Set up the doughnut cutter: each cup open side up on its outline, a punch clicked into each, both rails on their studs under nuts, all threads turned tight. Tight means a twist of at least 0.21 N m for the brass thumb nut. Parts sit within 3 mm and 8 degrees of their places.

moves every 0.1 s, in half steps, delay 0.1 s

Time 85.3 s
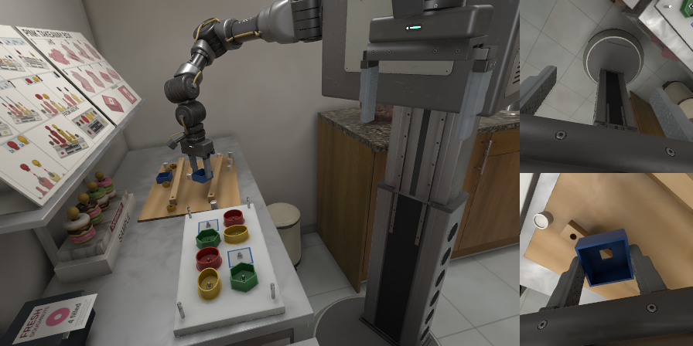C526 R442603465499600500418499558051e460496513 L546529338500600500439500579110e576422296

R547500388500530500500
R548500386500530500500
R547500388501530498500
R547500388498530499500
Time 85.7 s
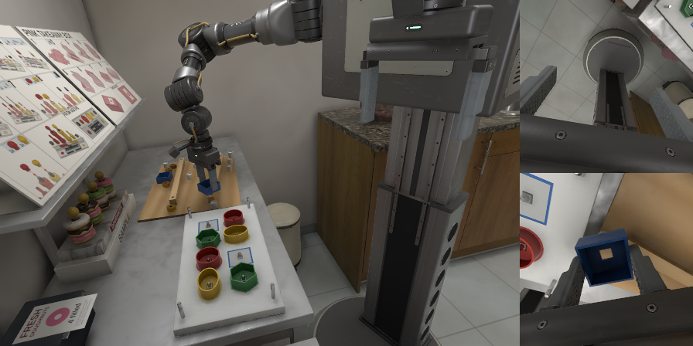C526 R451603444499600500431500573051e450499497 L546529338500600500439500579110e576422296

R547498391498530499500
R549498389500530500500e468514379
R549500389500530500500
R547500388500530500500
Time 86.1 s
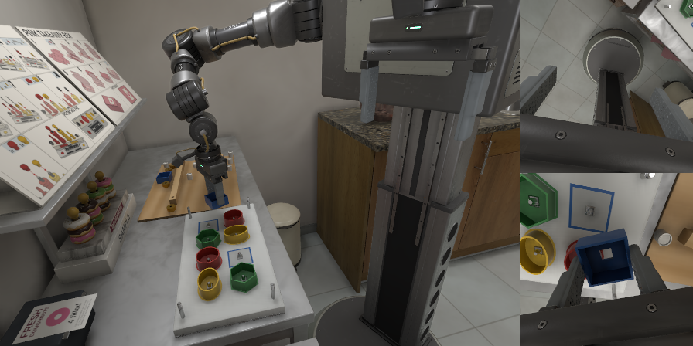C526 R460603423500600500447500585051e443503476 L546529338500600500439500579110e576422296

R547500388500532500500
R546498390500530500500
R547500391500530500500
R546504392500530500500e518512376
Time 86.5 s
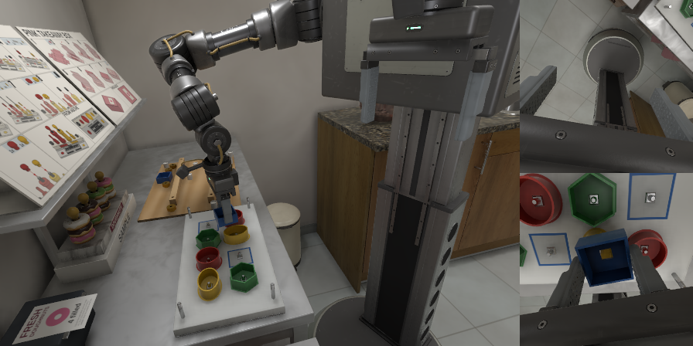C526 R469603402500600500465500594051e442507451 L546529338500600500439500579110e576422296

R541514404500526500500
R534524422500520500500
R521532453498512499500
R509530476497508500500
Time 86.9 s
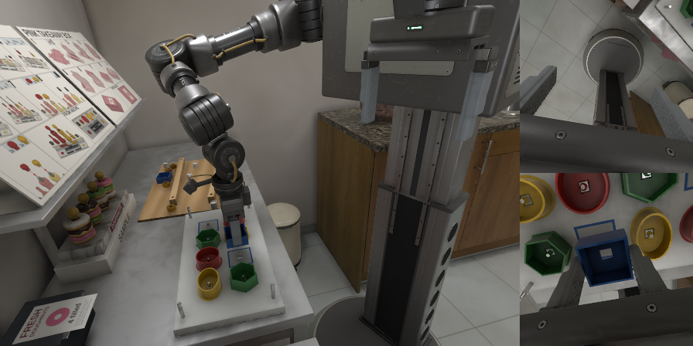C526 R477606384500600501480499598051e446510431 L546529338500600500439500579110e576422296

R501520496
hold
hold
hold
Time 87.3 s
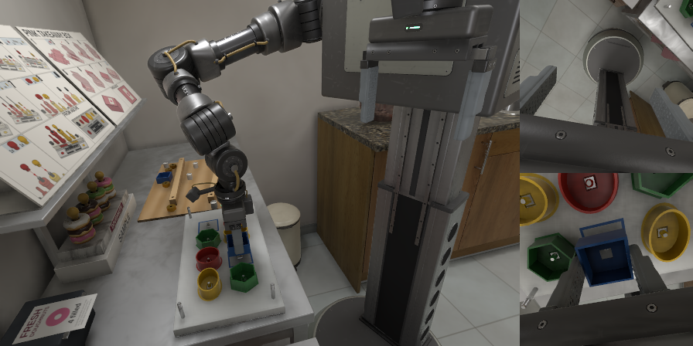C526 R477609383500600499483501598051e447514428 L546529338500600500439500579110e576422296

R501500498
hold
R500502500
R499510502
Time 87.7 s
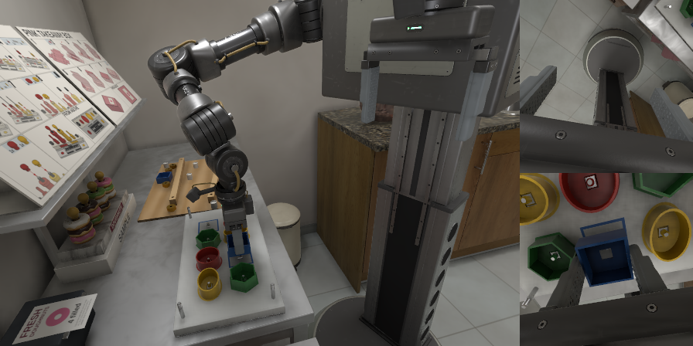C526 R478609383500600500482500598051e447514428 L546529338500600500439500579110e576422296

R500520500
R500528500
R500530500
R500526500
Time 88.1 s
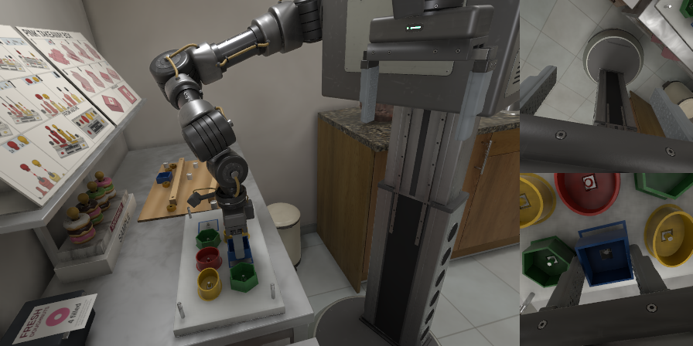C526 R477613383500600500482500598051e448516428 L546529338500600500439500579110e576422296

R500518500
R500508500
hold
hold
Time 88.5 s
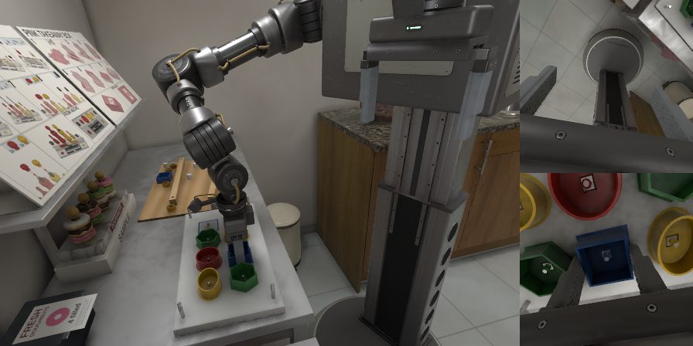C526 R477616383500600500482500598051e449518428 L546529338500600500439500579110e576422296

R500500500500500500510
R500500500500500500505
hold
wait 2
R500490500
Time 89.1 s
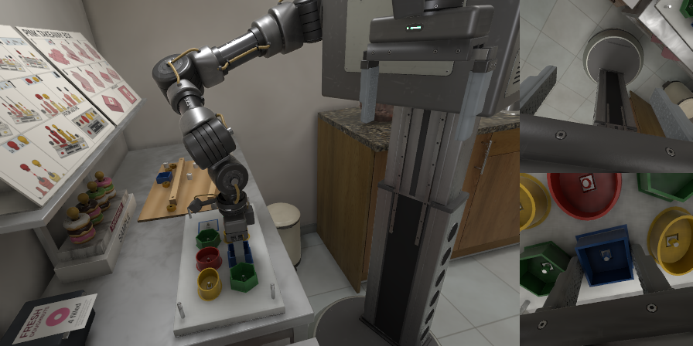C526 R477616383500600500482500598056e449518428 L546529338500600500439500579110e576422296

R500478500
R500460500
R497450503
R485454521502500501500
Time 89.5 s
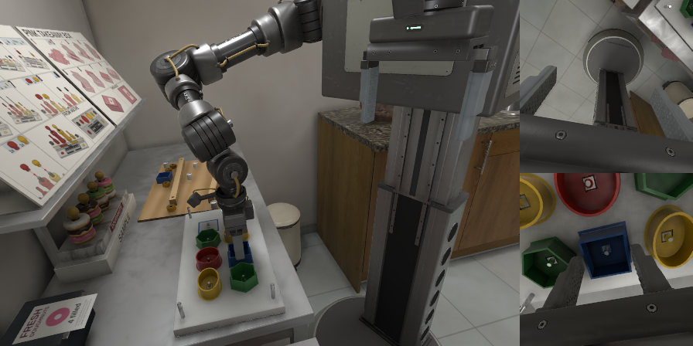C526 R477611383500600499482501598056e448516428 L546529338500600500439500579110e576422296

R467468545500500503504
R448484574500502506500e476474579
R436494592499502507500e476476600
R429498603499502507500
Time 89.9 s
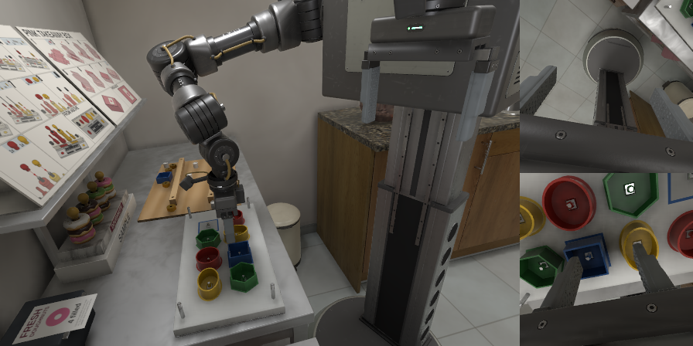C526 R470606392497600500483500599060e444511437 L546529338500600500439500579110e576422296

R428500607499502507500
R427498606499504507500
R429500603499504507500
R428500604499504507500
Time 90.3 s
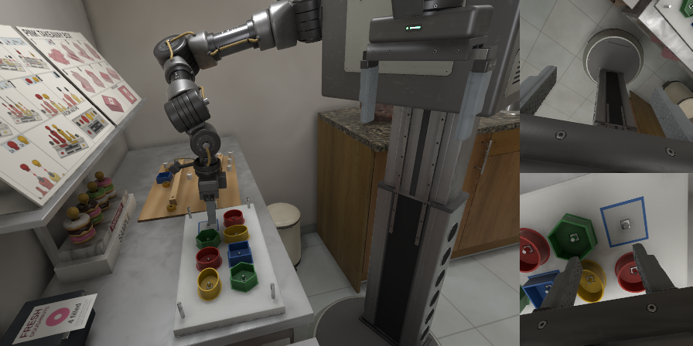C526 R456606412493600499485500599060e442507459 L546529338500600500439500579110e576422296

R429500603499502507500e517476614
R428500604499502507500
R425500604499502507500
R427500606499504507500
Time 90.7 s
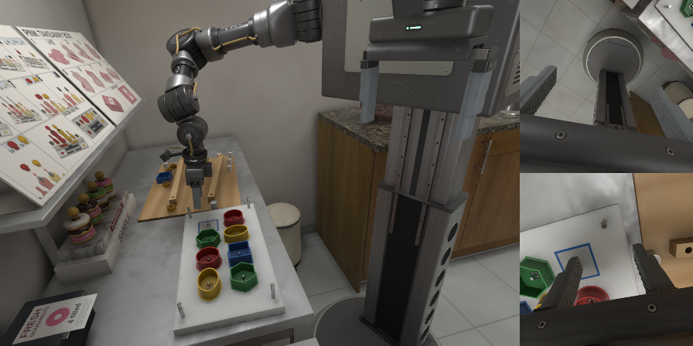C526 R443606432488599498486500599060e445503481 L546529338500600500439500579110e576422296

R428498604499504507500
R429498603499502507500
R427498603499502507500
R425500604501504508500
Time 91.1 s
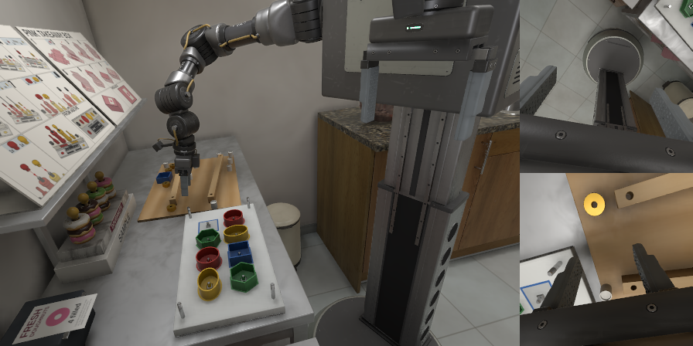C526 R429606452484599498488500599060e452501499 L546529338500600500439500579110e576422296

R427500606499504510500
R428500604e530486546
R428498604499502507500e524486536
R427498603499504507500
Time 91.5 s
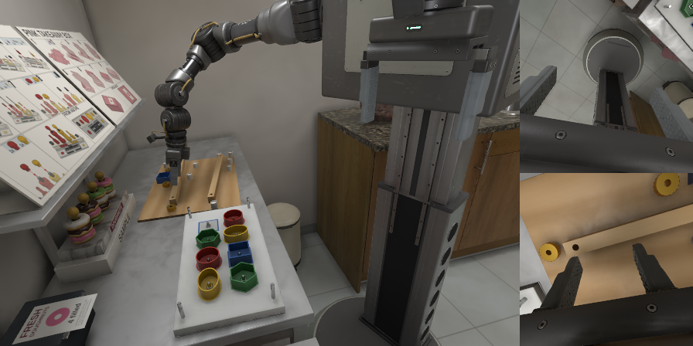C526 R415606472479598498490500600060e458499510 L546529338500600500439500579110e576422296

R429498603501504508500
R428500604501504508500
R429502600501502508500
R436514592499502507500
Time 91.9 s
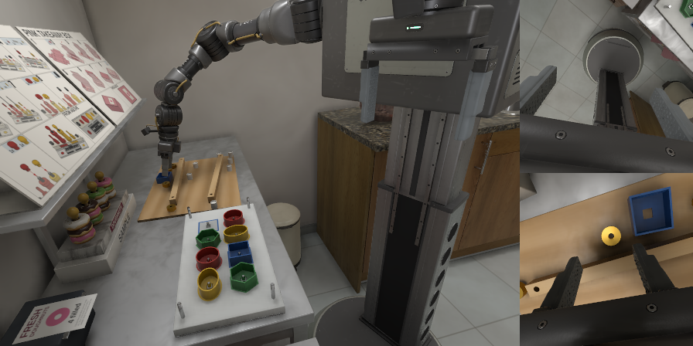C526 R401606492475597498492500600060e461498514 L546529338500600500439500579110e576423296

R448524574499502507500
R467532548
R485532524
R495522506
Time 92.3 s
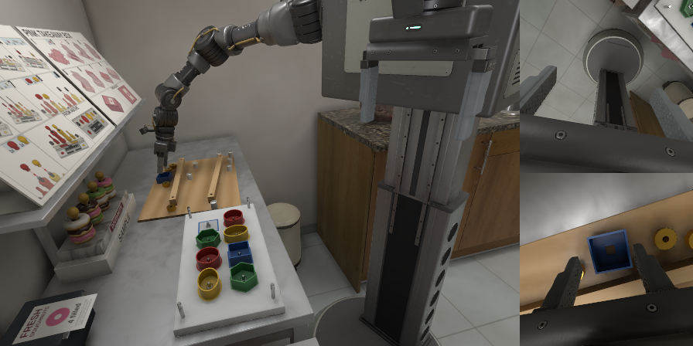C526 R392610505471596498493500600060e460502512 L546529338500600500439500579110e576423296

hold
hold
hold
R501508498
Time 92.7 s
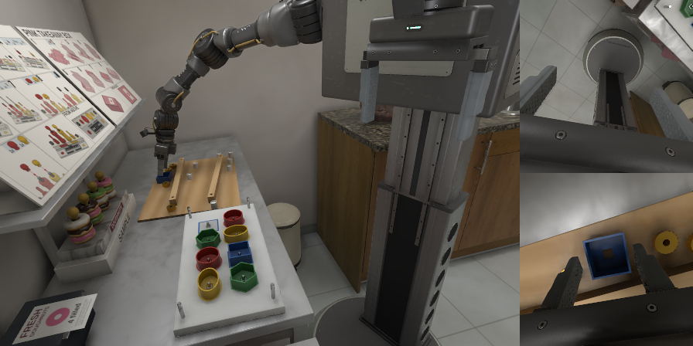C526 R391612505471596498493500600060e459504510 L546529338500600500439500579110e576423296

R501518498
R501528498
R500528500
R501526498
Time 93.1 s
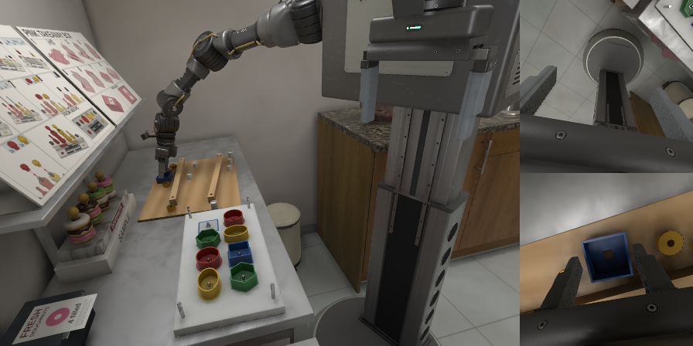C526 R391616505471596498493500600060e458506509 L546529338500600500439500579110e576423296

R501520498
R500512500
R500504500
hold
